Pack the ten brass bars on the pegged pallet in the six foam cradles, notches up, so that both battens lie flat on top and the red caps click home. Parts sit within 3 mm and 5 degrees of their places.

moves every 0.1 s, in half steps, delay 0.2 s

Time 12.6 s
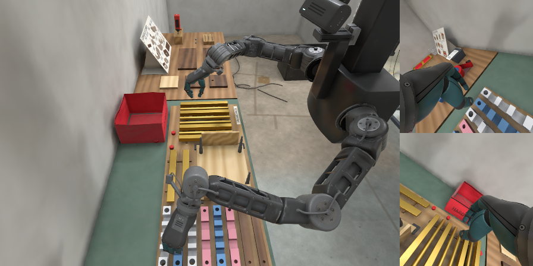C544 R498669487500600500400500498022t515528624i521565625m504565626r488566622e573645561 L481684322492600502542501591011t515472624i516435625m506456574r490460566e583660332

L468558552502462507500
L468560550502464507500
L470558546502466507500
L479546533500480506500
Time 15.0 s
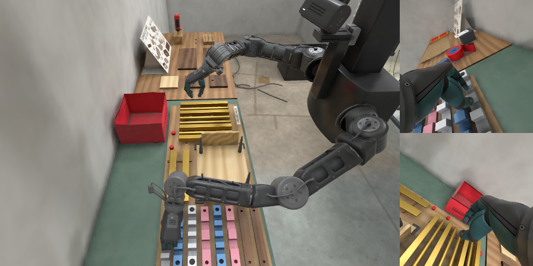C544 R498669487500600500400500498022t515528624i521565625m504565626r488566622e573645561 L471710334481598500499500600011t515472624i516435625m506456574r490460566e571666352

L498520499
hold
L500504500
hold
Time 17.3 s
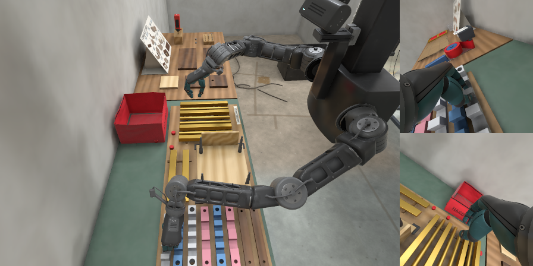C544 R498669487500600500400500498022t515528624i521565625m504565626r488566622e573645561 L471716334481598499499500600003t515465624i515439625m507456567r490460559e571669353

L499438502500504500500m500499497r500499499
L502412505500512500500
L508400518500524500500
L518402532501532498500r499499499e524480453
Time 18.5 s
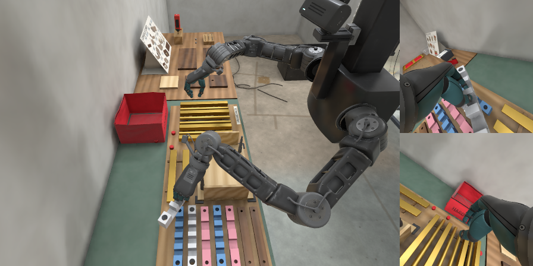C544 R498669488500600500400500498022t515528624i521565625m504565626r488566622e573645561 L485682361483598508548502588003t515465624i516439625m507455563r489457556e581666337

L548494599501538498500
L548494599501540498500e499506504
L548492599501540498500e495506507
L548490599503538499500e491506514
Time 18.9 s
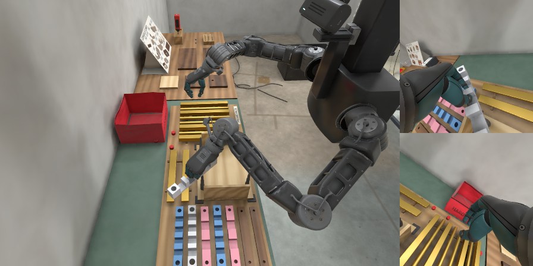C544 R498669488500600500400500498022t515528624i521565625m504565626r488566622e573645561 L497680385487598512574502568003t515465624i516439625m507455563r489457556e583669337

L548492599503538499500
L548492599500538500500
L548492599500538500500
L548492599500538500500
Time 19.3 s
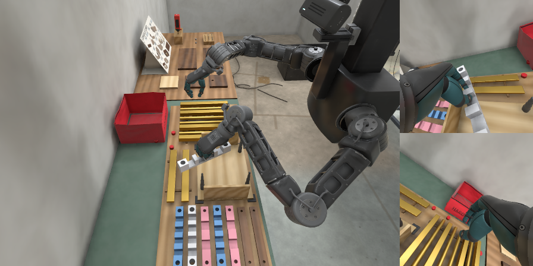C544 R498669487500600500400500498022t515528624i521565625m504565626r488566622e573645561 L509678407491598516590501544003t515465624i516439625m507455563r489457556e581670339

L548494599501538498500
L547500597501536498500e478504536
L543514589502532501500e484508532
L538528574502524501500
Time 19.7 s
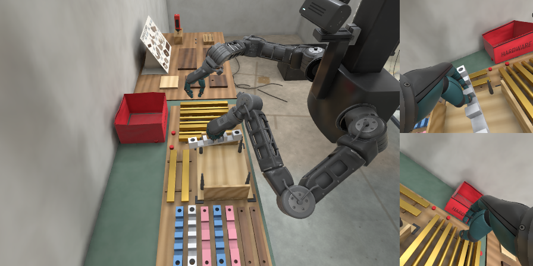C544 R498669487500600500400500498022t515528624i521565625m504565626r488566622e573645561 L520677428496598517599501517003t515465624i516439625m507455563r489457556e576672347

L524528545501514498500
L508520518
L501512503
hold
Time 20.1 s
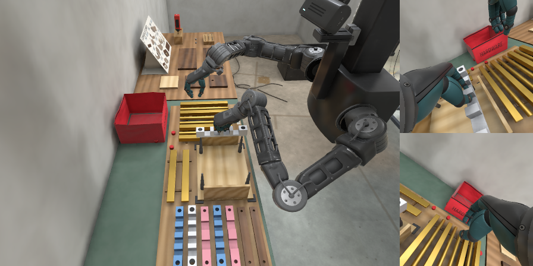C544 R498669488500600500400500498022t515528624i521565625m504565626r488566622e573645561 L527682442499598518600501502003t515465624i516439625m507455563r489457556e574675353

hold
hold
L500506500
L500516500
L502532501
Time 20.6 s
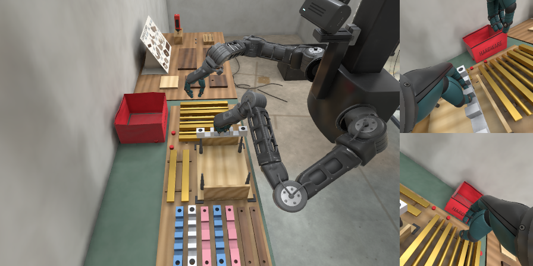C544 R498669488500600500400500498022t515528624i521565625m504565626r488566622e573645561 L527683442499598518600501502003t515465624i516439625m507455563r489457556e574675353

L502548501
L503560499501498503500
L501568498502496507500
L501570498502496507500
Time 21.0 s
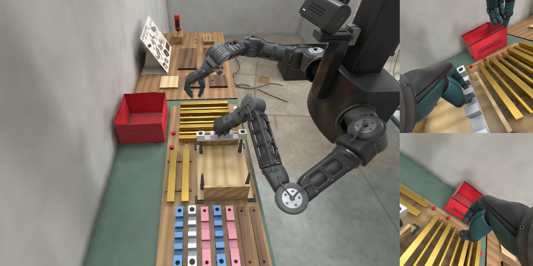C544 R498669487500600500400500498022t515528624i521565625m504565626r488566622e573645561 L527689442499598518600501502003t515465624i516439625m507455563r489457556e576678352

L502570501500498504500e524520488
L500560500
L498548499
L500534500
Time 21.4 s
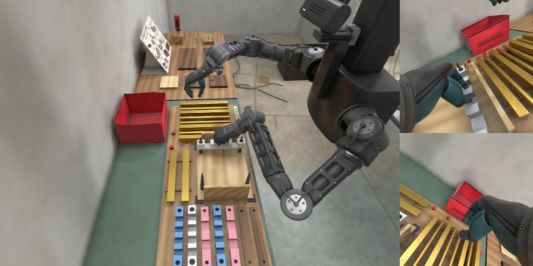C544 R498669487500600500400500498022t515528624i521565625m504565626r488566622e573645561 L527702442495598519600504504003t515465624i516439625m507455563r489457556e582684350

L502524501
L500512500
hold
hold
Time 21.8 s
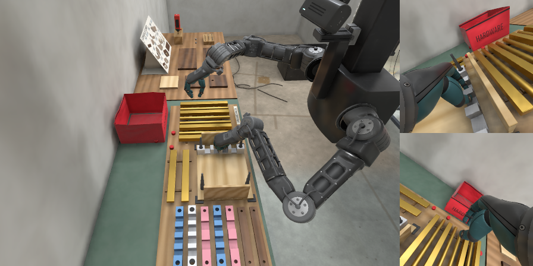C544 R498669487500600500400500498022t515528624i521565625m504565626r488566622e573645561 L527713442495598519600505504003t515465624i516439625m507455563r489457556e585686349

hold
Lt501495499i500505499
L500500500t500501500i500501500
L500498500t500502500i500498500
L500496500t500503500i500497500
L500484500
L500468500
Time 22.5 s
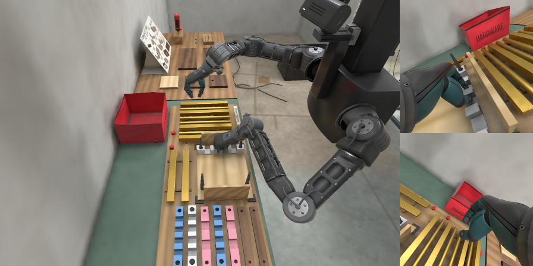C544 R498669488500600500400500498022t515528624i521565625m504565626r488566622e573645561 L527713442495598519600505504005t515467624i516438625m507455563r489457556e585687349

L498442499499504502500t500502500m500500502r500501504
L499418497499508502500t500503500m500502507r500501505
L494410487497520503500i499499500m500502506r501501505e478456483
L491414473494530504500m500501508r501501505e489450466
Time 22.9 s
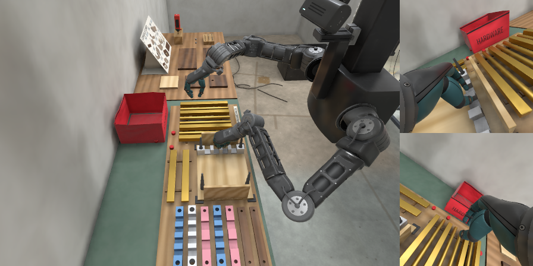C544 R498669488500600500400500498022t515528624i521565625m504565626r488566622e573645561 L527706442494598519600505503009t515469624i516436625m507455563r489458556e583685349

L484428451492534505500r500501505e506452449
L480448435492536505500m500499504r500501504
L474472422492536504500
L472490415494536504500m499500502
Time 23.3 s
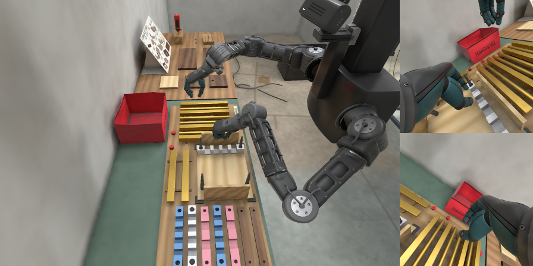C544 R498669487500600500400500498022t515528624i521565625m504565626r488566622e573645561 L525688436494599515598508484011t515471624i515434625m507457572r490459563e581675343

L471502412493534506500
L473508413493534506500
L473512413493536506500
L471512412493536506500
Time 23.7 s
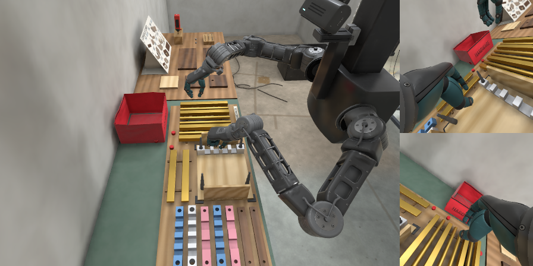C544 R498669487500600500400500498022t515528624i521565625m504565626r488566622e573645561 L519684418494599511590510458011t515471624i515434625m506457574r490460566e590669329

L471514412492534505500
L473512413492534505500
L473512413492536505500
L473512413492536505500
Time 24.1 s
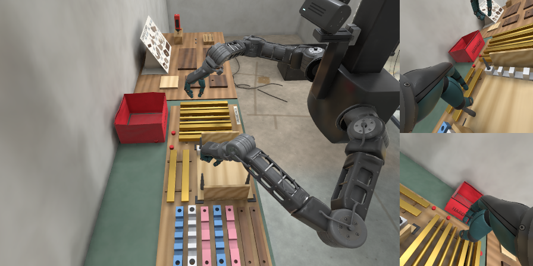C544 R498669487500600500400500498022t515528624i521565625m504565626r488566622e573645561 L512687399492599508575511435011t515471624i515434625m506457574r490460566e599665321

L473514413492536505500
L473514413492536505500
L472512415492534505500
L474512415492534505500
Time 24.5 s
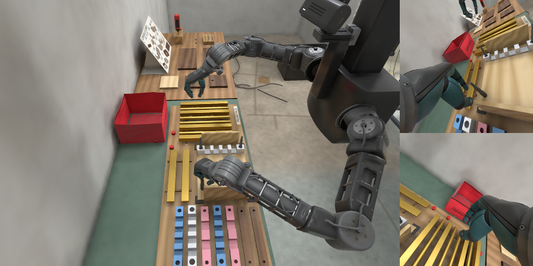C544 R498669487500600500400500498022t515528624i521565625m504565626r488566622e573645561 L506689380490599504555509417011t515471624i515434625m506457574r490460566e601664319

L475514414492536505500e471492515
L472518415492536505500e465488519
L473526417492534505500
L475538424492534505500
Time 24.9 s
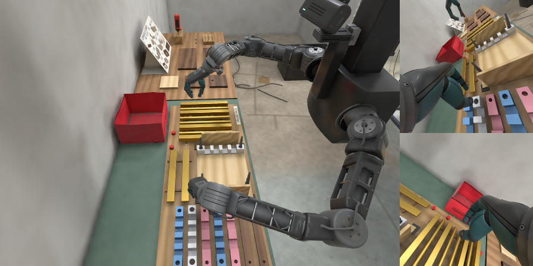C544 R498669488500600500400500498022t515528624i521565625m504565626r488566622e573645561 L500692361486599502531506405011t515471624i515434625m506457574r490460566e597663322

L481552437492530504500
L487560455494522504500
L494548476495512502500
L499528491
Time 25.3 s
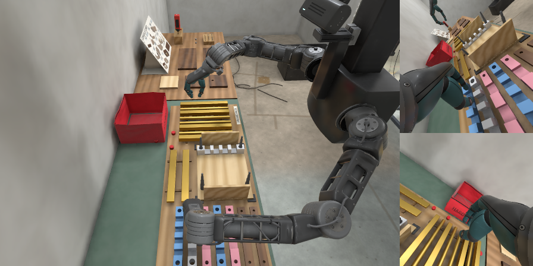C544 R498669487500600500400500498022t515528624i521565625m504565626r488566622e573645561 L494700345483599501507502400011t515471624i515434625m506457574r490460566e588662328

L499512497
hold
hold
hold
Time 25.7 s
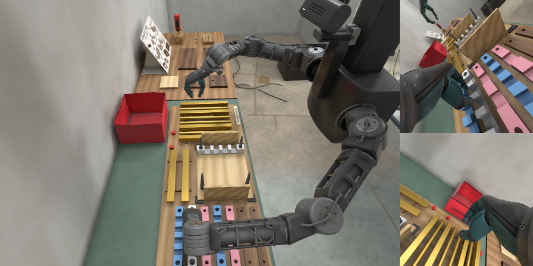C544 R498669487500600500400500498022t515528624i521565625m504565626r488566622e573645561 L494707341482598500502500400011t515471624i515434625m506457574r490460566e586663331

L499512502
L499524502
L499530502
L499530502
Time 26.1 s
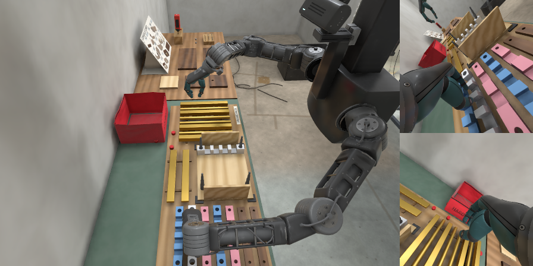C544 R498669487500600500400500498022t515528624i521565625m504565626r488566622e573645561 L493709341482598500502500400011t515471624i515434625m506457574r490460566e586664331

L500524500
L500518500
L500510500
L500504500
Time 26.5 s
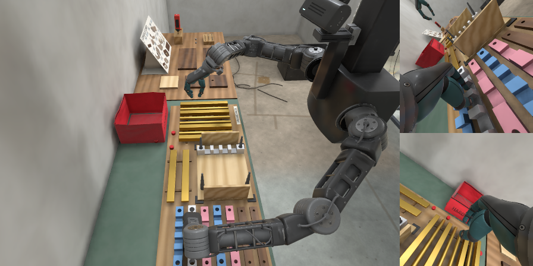C544 R498669488500600500400500498022t515528624i521565625m504565626r488566622e573645561 L493715342482598500502500400011t515471624i515434625m506457574r490460566e586666332

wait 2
Lt500496500i501505500
hold
Li500505500
Lt500497500i500505500
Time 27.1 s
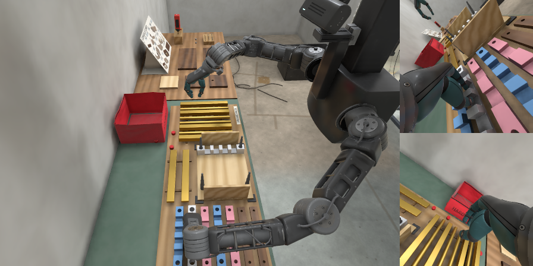C544 R498669487500600500400500498022t515528624i521565625m504565626r488566622e573645561 L493716342482598500502500400008t515470624i516436626m506457574r490460566e586666332

Lt500497500i500501500
Lt500498500i500503499
Lt500494498i501507497m500500498r500500498
Lt501490497i502512496m501500497r500500497
hold
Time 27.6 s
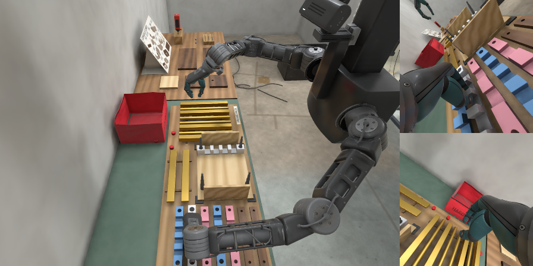C544 R498669487500600500400500498022t515528624i521565625m504565626r488566622e573645561 L493716342482598500502500400005t515468624i516439626m506457574r490460566e586666332

Lt501489497m500500497r500500497
Lm500500497r500500497
Lm500500497
Lm500500497r500499497
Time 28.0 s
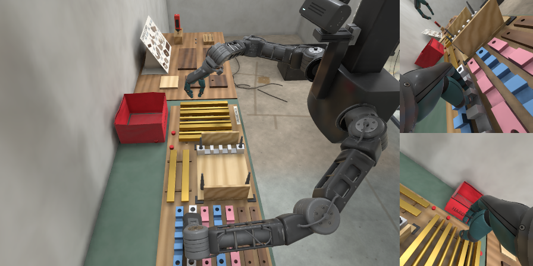C544 R498669487500600500400500498022t515528624i521565625m504565626r488566622e573645561 L493716342482598500502500400003t515467624i516441625m507457572r490460562e586666332

L500494500
L500480500m500500497r500499497
L502464501502496501500
L504450506502486501500m500500497r500499498
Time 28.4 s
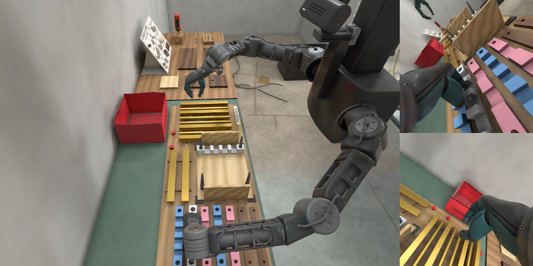C544 R498669488500600500400500498022t515528624i521565625m504565626r488566622e573645561 L493715342482598500502500400003t515467624i516441625m506456568r490459559e586666332

L508448512500476500500
L513450518500470500500
L516454525500466500500m500499498r500499499e545488461
L518458530500464500500e548486463
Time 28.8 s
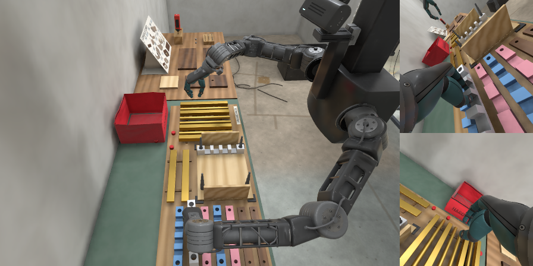C544 R498669487500600500400500498022t515528624i521565625m504565626r488566622e573645561 L494706343482598498512500401003t515467624i516441625m507456565r490458556e590665328

L522464534503464499500e547484466
L524470539503462499500e543486471
L525472541500462500500
L527476542500464500500
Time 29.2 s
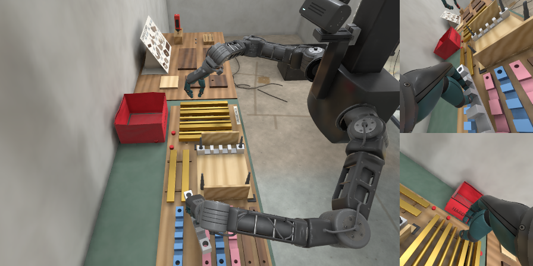C544 R498669487500600500400500498022t515528624i521565625m504565626r488566622e573645561 L498697348483598494534500406004t515467624i516441625m507455563r490457556e600662320

L527478542502464501500
L527480542502464501500
L526480544502464501500
L526480544500464500500
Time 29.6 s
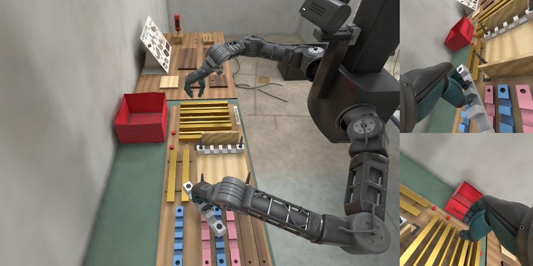C544 R498669487500600500400500498022t515528624i521565625m504565626r488566622e573645561 L504691358485598489561501421004t515467624i516441625m507455563r490457555e608659315

L526480544500464500500
L528482545503464499500
L528482545503464499500
L526482544500464500500
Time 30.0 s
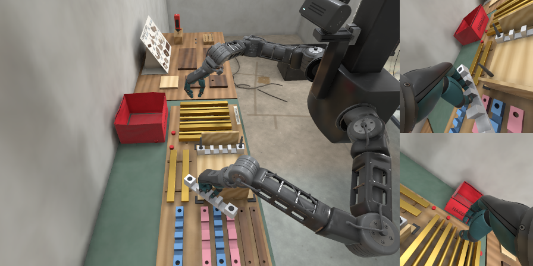C544 R498669488500600500400500498022t515528624i521565625m504565626r488566622e573645561 L510687367488598486580501440004t515467624i516441625m507455563r490457555e610657313

L526482544500462500500
L528482545500462500500
L528484545501464498500
L528486545501464498500
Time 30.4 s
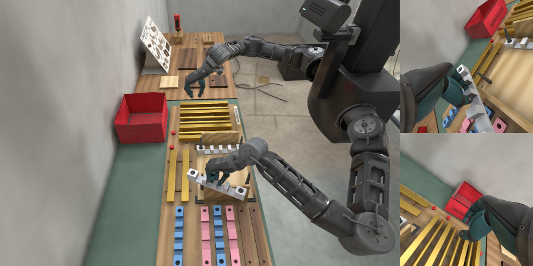C544 R498669487500600500400500498022t515528624i521565625m504565626r488566622e573645561 L517683377492598484593502465004t515467624i516441625m507455563r490457555e607658315

L527492547500466500500t502489496i501509497
L529500547498468499500
L526510540498476499500
L514518525
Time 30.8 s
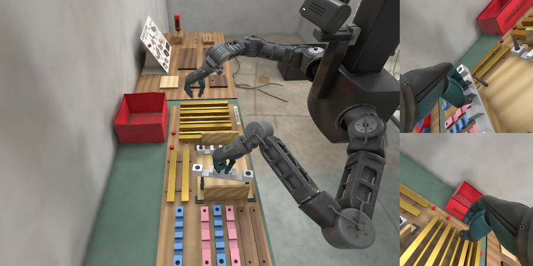C544 R498669487500600500400500498022t515528624i521565625m504565626r488566622e573645561 L523680386497599484600502491004t515467624i516441625m507455563r490457555e599661320

L507518511
L503510503
hold
hold
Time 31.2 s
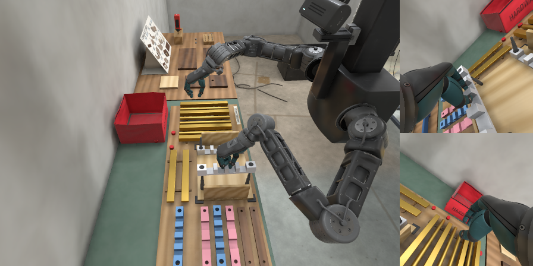C544 R498669488500600500400500498022t515528624i521565625m504565626r488566622e573645561 L527683392499598483600502501004t516466623i516441625m507455563r490457555e594664324

hold
L499506497
L499516497
L501534498
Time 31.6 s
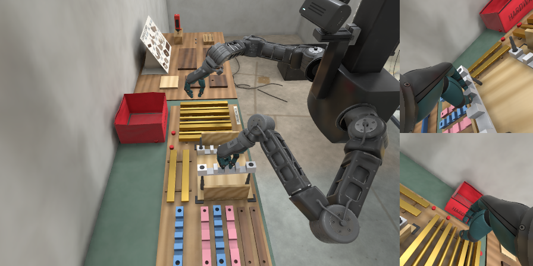C544 R498669487500600500400500498022t515528624i521565625m504565626r488566622e573645561 L527684392499598483600501501004t516466623i516441625m507455563r490457555e594664324

L501550498e515508493
L500562500501500503500e521510491
L500566500500502504500
L502568501500502504500
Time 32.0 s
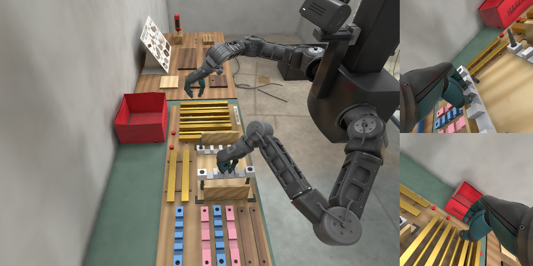C544 R498669488500600500400500498022t515528624i521565625m504565626r488566622e573645561 L527692392499598483600502501004t516466623i516441625m507455563r490457555e596665323

L502566501
L500556500
L500542500
L500530500
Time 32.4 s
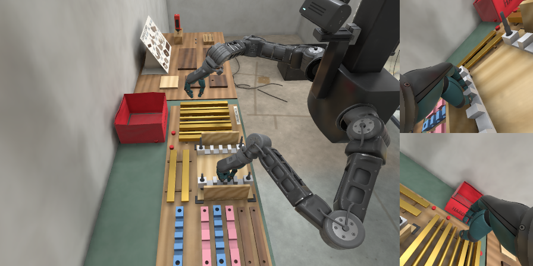C544 R498669488500600500400500498022t515528624i521565625m504565626r488566622e573645561 L527707392496599483600504500004t516466623i516441625m507455563r490457555e601669322

L500524500
hold
hold
L500502500
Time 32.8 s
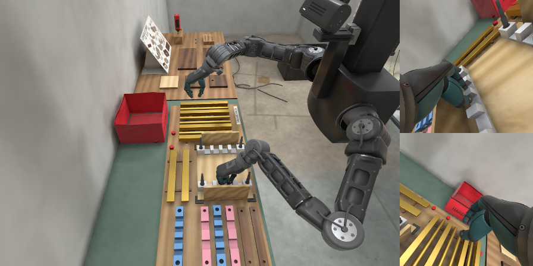C544 R498669488500600500400500498022t515528624i521565625m504565626r488566622e573645561 L527713392496599483600504500004t516466623i516441625m507455563r490457555e602672322

hold
Ri500501500
Rt500495501i500506502m500497497r500499499
Rt499483502i498519503m501485485r501489493
Rt500470501i496532501m501479468r502475473
Rt500466498i495532497m502483457r502476458
Rt501474496i496522495r502487458
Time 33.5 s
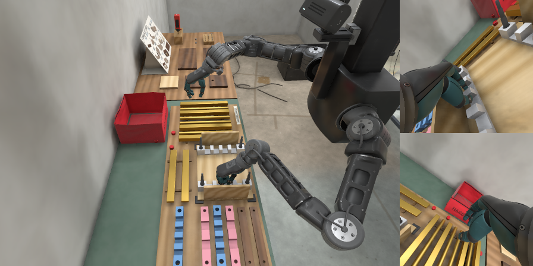C544 R498669487500600500400500498033t515519626i520578628m505555616r488559617e573645561 L527712392496599483600504500004t516466623i516441625m507455563r490457555e602672322

Rm501500482r501499474 Lt500490498i501510497
Rm500500493r500500489
Rm500500496r500500494
Rr500500496
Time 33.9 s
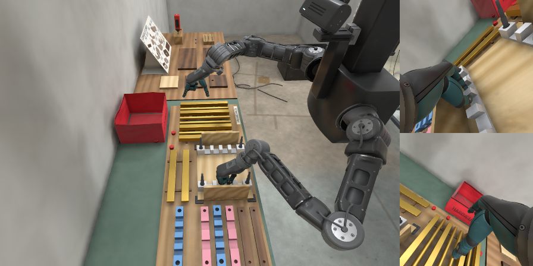C544 R498669487500600500400500498069t515489623i516603625m506543578r490540573e573645561 L527712392496599483600504500004t516467623i516441625m507455563r490457555e602672322

hold
R502502507500498500500t500516502i500490501 Lt501494498i501506498
R508504524500490500500t500518502i500488501 L500500500t500499500i500501500
R517508547500482500500t500516501i500488500 L500498500t500502500i500498500
